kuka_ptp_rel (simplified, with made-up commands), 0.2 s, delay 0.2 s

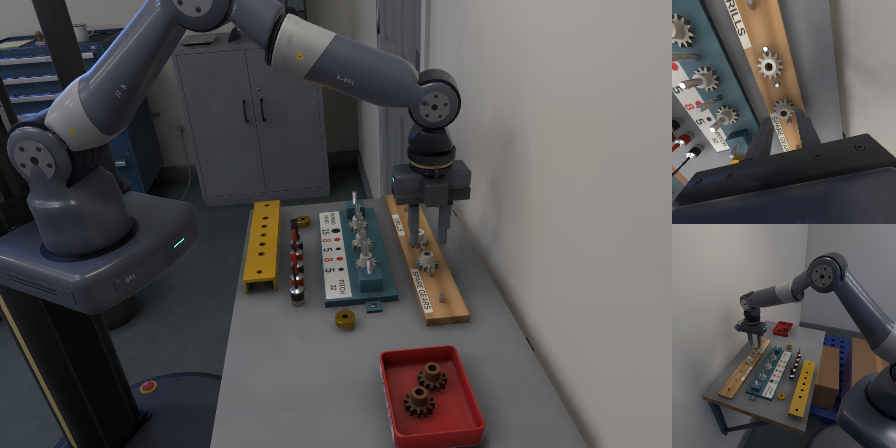R joints -18 58 54 0 68 79, 623 188 73, -1 0 -100, 87 50 -1, 34. Torso joints 531. Base. Camera 815 -479 502, -41 76 -50, 90 44 -7

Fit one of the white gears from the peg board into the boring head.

PTP_REL {A1 0.02, A2 0.29, A3 0.19, A4 0.00, A5 -0.48, A6 -0.02}
